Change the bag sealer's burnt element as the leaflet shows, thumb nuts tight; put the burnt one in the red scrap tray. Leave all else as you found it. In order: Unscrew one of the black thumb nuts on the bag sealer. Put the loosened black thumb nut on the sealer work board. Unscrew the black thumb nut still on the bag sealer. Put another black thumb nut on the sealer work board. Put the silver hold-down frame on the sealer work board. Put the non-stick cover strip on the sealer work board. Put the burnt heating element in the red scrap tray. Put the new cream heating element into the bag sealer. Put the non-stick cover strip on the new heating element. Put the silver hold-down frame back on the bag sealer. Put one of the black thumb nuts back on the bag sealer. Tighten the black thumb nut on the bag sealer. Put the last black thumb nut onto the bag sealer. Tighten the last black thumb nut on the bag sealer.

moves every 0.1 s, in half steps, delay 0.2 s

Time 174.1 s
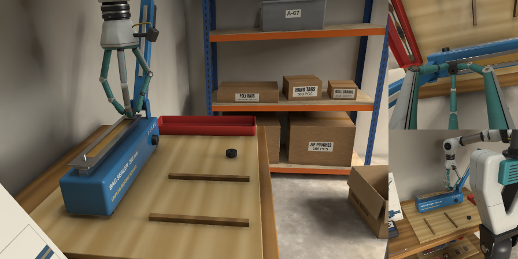C521 R459555429500600500424500435025t500480698i515510699m484510698e531459476

Rt500501500
Rt500500501i504502500m498501500
R502496496500474500500t500498501i504502500m498501501
R502496496500430500500t500497501i504502500m498501501
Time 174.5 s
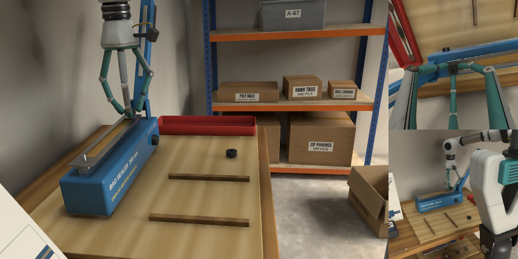C521 R459555429500600500424500435030t500479698i518511699m481511699e531459476

R502498498500390500500m498501501
R500498498500366500500t500498500
R500498498500358500500t500499500
R500496496500356500500
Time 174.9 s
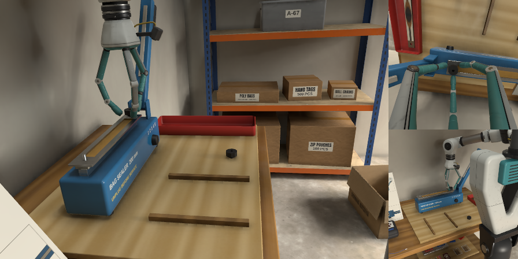C521 R459555429500600500456500410036t500476699i522513699m479512700e531459476

R502498496500356500500
R502496496500356500500e502504502
R502496498500356500500
R502496498500356502500
